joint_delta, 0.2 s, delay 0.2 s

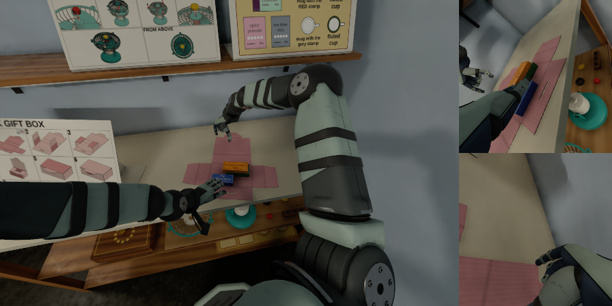R joints 132 28 8 79 10 -25 -40, 608 -341 860, -13 -4 -99, 97 21 -13, 46, tips 12 0 102, 12 82 105, 5 36 62, -9 34 55. L joints 132 -12 44 112 5 13 -32, 386 -143 812, 2 -6 -100, -47 88 -6, 25, tips 47 -87 63, 23 -120 81, 4 -129 86, -15 -122 82. Torso joints 610. Base. Head -34 46. Camera 120 -47 1345, 58 -39 -72, -56 -83 0

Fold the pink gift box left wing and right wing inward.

R358420561338496475551477t501517488i501483487m500500500r500500500 L395496492473522557444500t500500501i500500499m500500500r500500500 T501 B500500500
